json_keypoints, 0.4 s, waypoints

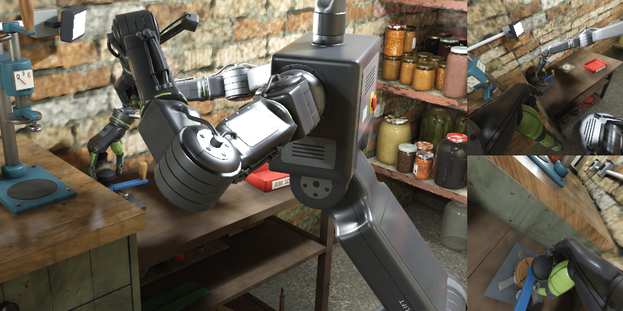R 630 -83 108, 0 -1 -100, 54 84 -1, 35, tips 16 13 124, 15 82 125, 6 44 66, -9 40 59, -22 39 53. L 289 226 410, -20 -26 -95, -77 64 -1, 72, tips 15 12 123, 15 -106 124, 6 -44 74, -10 -40 66, -21 -39 60. Base. Camera -223 1167 750, 33 -87 -37, -93 -36 1
{"right": {"points": [630.0, -81.9, 227.8, 615.3, -106.3, 108.0, 645.1, -60.1, 107.5], "thumb": [15.8, 12.8, 124.4], "index": [15.3, 82.0, 125.5], "middle": [6.3, 43.5, 65.7], "ring": [-9.3, 39.9, 58.5], "little": [-21.6, 39.4, 53.0]}, "left": {"points": [312.6, 257.0, 523.1, 253.4, 255.3, 409.1, 324.4, 196.9, 410.1], "thumb": [15.1, 12.3, 123.0], "index": [15.4, -105.5, 123.8], "middle": [6.3, -43.8, 74.4], "ring": [-10.0, -40.2, 66.4], "little": [-20.9, -39.4, 59.9]}, "base": [0.0, 0.0, 0.000]}

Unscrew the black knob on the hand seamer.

{"right": {"points": [627.1, -80.5, 227.8, 600.8, -91.4, 107.8, 652.9, -68.9, 107.7], "thumb": [15.8, 10.8, 124.4], "index": [15.1, 83.3, 125.5], "middle": [6.3, 43.5, 71.9], "ring": [-9.3, 39.9, 61.5], "little": [-20.6, 38.4, 56.0]}, "left": {"points": [312.6, 257.9, 523.2, 253.6, 256.0, 409.2, 324.1, 198.0, 410.2], "thumb": [15.0, 11.9, 123.1], "index": [15.7, -105.6, 124.2], "middle": [6.3, -43.6, 75.1], "ring": [-10.1, -40.2, 66.3], "little": [-20.6, -39.5, 59.9]}, "base": [0.2, 0.1, 0.001]}
